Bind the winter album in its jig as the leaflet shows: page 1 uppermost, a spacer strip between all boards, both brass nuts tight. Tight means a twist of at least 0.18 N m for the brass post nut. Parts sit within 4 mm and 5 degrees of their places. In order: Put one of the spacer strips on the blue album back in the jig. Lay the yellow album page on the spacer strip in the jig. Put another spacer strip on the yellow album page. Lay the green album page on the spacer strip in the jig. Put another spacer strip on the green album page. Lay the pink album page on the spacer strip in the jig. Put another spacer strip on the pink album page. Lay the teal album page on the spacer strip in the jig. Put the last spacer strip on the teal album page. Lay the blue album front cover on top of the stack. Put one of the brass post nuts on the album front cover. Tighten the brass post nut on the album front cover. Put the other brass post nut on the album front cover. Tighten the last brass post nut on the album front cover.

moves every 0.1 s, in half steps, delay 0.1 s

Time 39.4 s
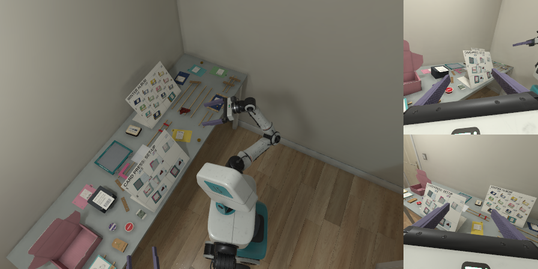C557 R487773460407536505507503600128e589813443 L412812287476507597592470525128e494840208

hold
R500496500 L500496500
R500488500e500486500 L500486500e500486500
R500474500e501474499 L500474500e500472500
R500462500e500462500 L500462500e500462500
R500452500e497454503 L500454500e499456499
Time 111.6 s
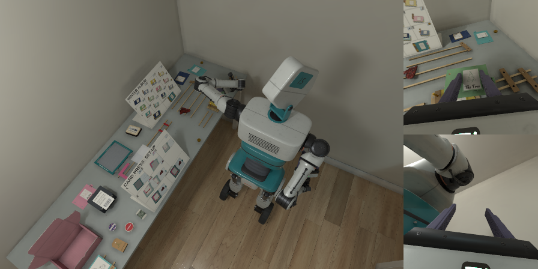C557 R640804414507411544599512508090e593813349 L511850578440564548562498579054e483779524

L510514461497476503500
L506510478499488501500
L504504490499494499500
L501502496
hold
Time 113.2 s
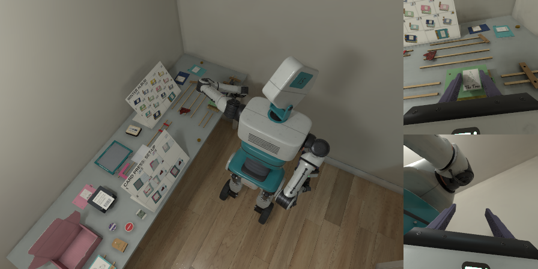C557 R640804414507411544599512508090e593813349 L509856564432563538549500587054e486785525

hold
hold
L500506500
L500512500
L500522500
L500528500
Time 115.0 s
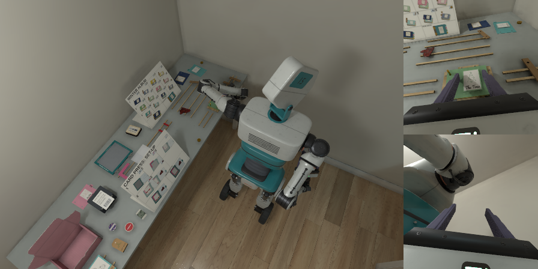C557 R640804414507411544599512508090e593813349 L509861563432563538549500587068e488787526

L521440537499524499500
L535460563497540497525
L546482584497554497500
L552498589499562499539
L553504585499564499500
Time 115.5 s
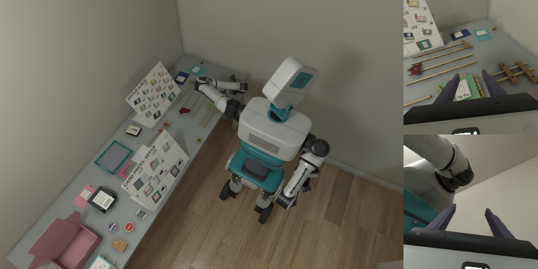C557 R640804414507411544599512508090e593813349 L516848576446565554571500570068e483780524

L553506579497564497540
L553508573497566497540
L552510568497566497534
L552512562496566499500
L552514562496566499500
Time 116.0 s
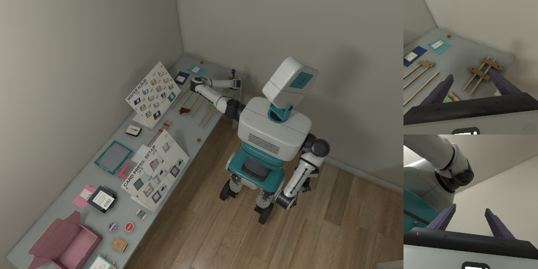C557 R640804414507411544599512508090e593813349 L530850597486567573598501518108e476776519

L552516562496566499500
L550516561496562499500
L546514554496552499500e522500520
L538512547499540499500e530498527
L526506534501524499500
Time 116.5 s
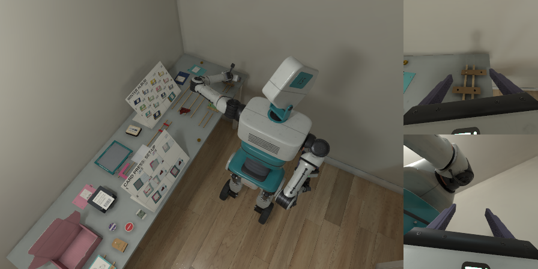C557 R640804414507411544599512508090e593813349 L544854614526571565592501462113e478775520

L514502520500512500500
hold
L501502501
hold
hold
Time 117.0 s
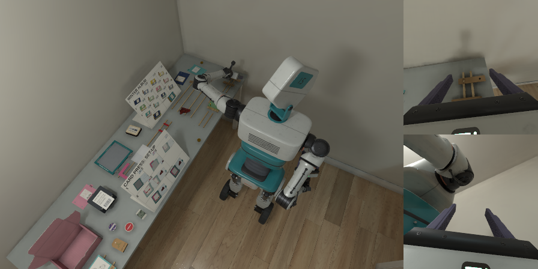C557 R640804414507411544599512508090e593813349 L548855619534571562587500451113e481775524

hold
L500508503
L502520504
L502536507
L505546510501500499500
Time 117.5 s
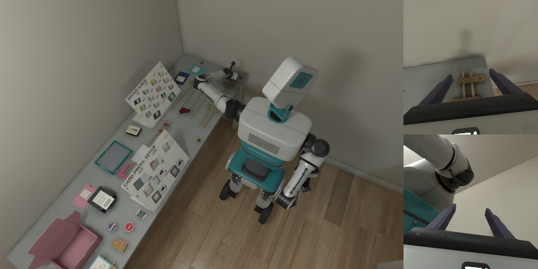C557 R640804414507411544599512508090e593813349 L548857619534571562587500451113e482776524

L503540508
L502524504
L500508503500500500500
hold
L500500500
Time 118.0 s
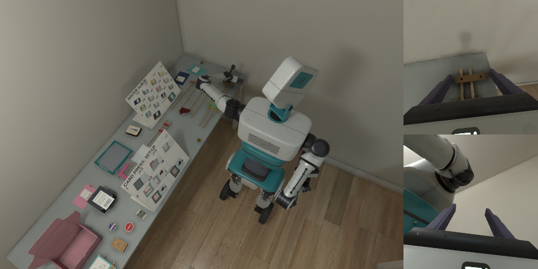C557 R640804414507411544599512508090e593813349 L548865621535570562587500451113e486780526

L500500500500500500460
L500500500500500500460
L500500500500500500460
hold
L500500500500500500490
L500500500500500500490
L500500500500500500490
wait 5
L500490500
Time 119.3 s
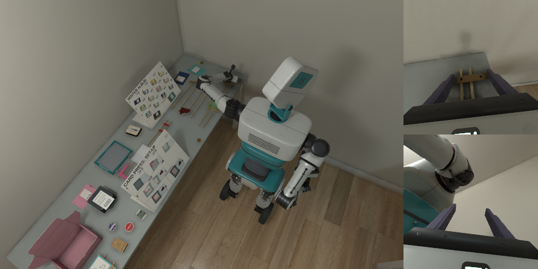C557 R640804414507411544599512508090e593813349 L549865621535570562587500451099e486780526

L499476499
L497450497
L494428495500502500500
L476426476500506500500
L455438455500508500500
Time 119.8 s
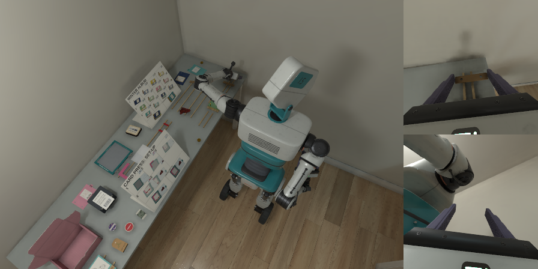C557 R640804414507411544599512508090e593813349 L548855620535570562587500451099e482776524

L438460434500510500500
L430482419499510499500
L428496412499508499500
L432502408
L436506406500502500500e451474414
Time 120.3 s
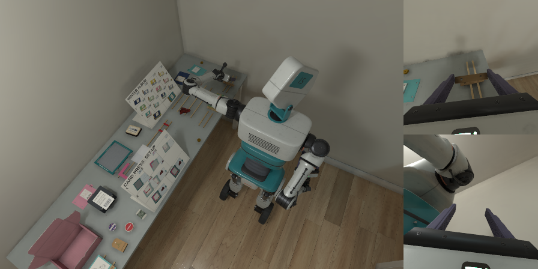C557 R640804414507411544599512508090e593813349 L531845602540570559583500444099e464768506

L438512405500504500500e456476411
L440514404501504499500
L442516403503502497500
L446520401
L452520404500496500500
